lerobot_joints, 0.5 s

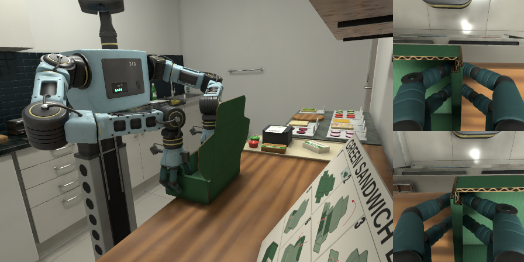R joints 57 39 -77 104 63 -88 -28, 431 -135 892, 0 -2 -100, 0 100 -2, 4, tips 19 -10 127, 19 10 127, -19 11 127, -19 -10 128. L joints 68 35 -90 102 69 -81 -21, 429 101 892, 0 -1 -100, -1 100 -1, 3, tips 18 8 126, 19 -10 129, -19 -11 129, -19 8 127. Torso joints 770. Base. Camera 860 -670 1247, -52 81 -25, 85 53 -6
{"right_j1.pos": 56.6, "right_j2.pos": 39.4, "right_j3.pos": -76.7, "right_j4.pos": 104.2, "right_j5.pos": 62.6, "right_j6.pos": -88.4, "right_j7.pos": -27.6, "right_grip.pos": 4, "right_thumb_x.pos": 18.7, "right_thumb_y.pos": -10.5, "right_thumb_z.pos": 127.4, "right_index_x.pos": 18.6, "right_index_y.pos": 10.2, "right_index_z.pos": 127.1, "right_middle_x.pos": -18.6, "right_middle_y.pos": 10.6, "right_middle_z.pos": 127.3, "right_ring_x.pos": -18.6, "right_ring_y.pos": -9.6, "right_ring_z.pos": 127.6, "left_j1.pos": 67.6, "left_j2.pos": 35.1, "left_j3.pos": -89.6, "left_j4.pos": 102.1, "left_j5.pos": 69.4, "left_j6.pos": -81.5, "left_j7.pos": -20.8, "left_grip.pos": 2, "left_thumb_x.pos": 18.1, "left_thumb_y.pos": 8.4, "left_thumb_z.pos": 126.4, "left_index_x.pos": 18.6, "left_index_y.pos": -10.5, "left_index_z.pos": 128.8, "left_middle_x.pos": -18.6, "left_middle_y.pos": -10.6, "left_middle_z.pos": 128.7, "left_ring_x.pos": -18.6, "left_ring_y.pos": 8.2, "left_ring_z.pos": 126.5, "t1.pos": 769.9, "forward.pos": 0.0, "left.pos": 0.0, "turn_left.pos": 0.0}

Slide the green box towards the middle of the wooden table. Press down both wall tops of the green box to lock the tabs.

{"right_j1.pos": 60.3, "right_j2.pos": 32.2, "right_j3.pos": -75.3, "right_j4.pos": 88.2, "right_j5.pos": 64.6, "right_j6.pos": -87.6, "right_j7.pos": -36.7, "right_grip.pos": 0, "right_thumb_x.pos": 18.7, "right_thumb_y.pos": -9.1, "right_thumb_z.pos": 127.0, "right_index_x.pos": 18.6, "right_index_y.pos": 6.1, "right_index_z.pos": 125.7, "right_middle_x.pos": -18.6, "right_middle_y.pos": 6.6, "right_middle_z.pos": 126.0, "right_ring_x.pos": -18.6, "right_ring_y.pos": -1.7, "right_ring_z.pos": 124.6, "left_j1.pos": 70.2, "left_j2.pos": 28.3, "left_j3.pos": -88.8, "left_j4.pos": 85.9, "left_j5.pos": 73.2, "left_j6.pos": -80.5, "left_j7.pos": -30.7, "left_grip.pos": 0, "left_thumb_x.pos": 18.1, "left_thumb_y.pos": 3.7, "left_thumb_z.pos": 124.8, "left_index_x.pos": 18.6, "left_index_y.pos": -5.3, "left_index_z.pos": 127.3, "left_middle_x.pos": -18.6, "left_middle_y.pos": -5.8, "left_middle_z.pos": 127.2, "left_ring_x.pos": -18.6, "left_ring_y.pos": -3.5, "left_ring_z.pos": 121.3, "t1.pos": 769.2, "forward.pos": 0.0, "left.pos": 0.0, "turn_left.pos": 0.0}
